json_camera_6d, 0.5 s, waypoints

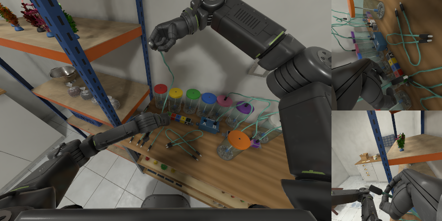R -28 -176 330, -40 91 -3, -87 -37 33, 0, tips 15 31 90, 16 45 92, 6 38 53, -9 36 47, -18 35 43. L -27 54 615, -26 -7 96, -96 -6 -26, 10, tips 14 -23 91, 15 -55 92, 5 -37 62, -9 -33 56, -18 -33 50. Base. Head 0 49. Camera 671, 0 -66 -75
{"right": {"position": [-0.028, -0.176, 0.330], "rotation": [-0.286, -0.159, -0.945, -0.869, -0.372, 0.326], "gripper": 0.000, "thumb": [0.015, 0.031, 0.090], "index": [0.016, 0.045, 0.092], "middle": [0.006, 0.038, 0.053], "ring": [-0.009, 0.036, 0.047], "little": [-0.018, 0.035, 0.043]}, "left": {"position": [-0.027, 0.054, 0.615], "rotation": [-0.074, 0.996, 0.048, -0.963, -0.059, -0.264], "gripper": 0.010, "thumb": [0.014, -0.023, 0.091], "index": [0.015, -0.055, 0.092], "middle": [0.005, -0.037, 0.062], "ring": [-0.009, -0.033, 0.056], "little": [-0.018, -0.033, 0.050]}, "base": [0.000, 0.000, 0.000], "head": [-0.001, 0.849]}

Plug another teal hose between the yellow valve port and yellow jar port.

{"right": {"position": [-0.028, -0.176, 0.330], "rotation": [-0.287, -0.159, -0.945, -0.869, -0.372, 0.326], "gripper": 0.000, "thumb": [0.019, 0.058, 0.067], "index": [0.023, 0.018, 0.066], "middle": [0.006, 0.038, 0.053], "ring": [-0.009, 0.036, 0.047], "little": [-0.018, 0.035, 0.042]}, "left": {"position": [-0.031, 0.050, 0.629], "rotation": [-0.074, 0.997, 0.038, -0.963, -0.061, -0.264], "gripper": 0.001, "thumb": [0.015, -0.027, 0.091], "index": [0.016, -0.046, 0.092], "middle": [0.006, -0.037, 0.062], "ring": [-0.009, -0.033, 0.056], "little": [-0.018, -0.033, 0.050]}, "base": [0.000, 0.000, 0.000], "head": [0.001, 0.848]}
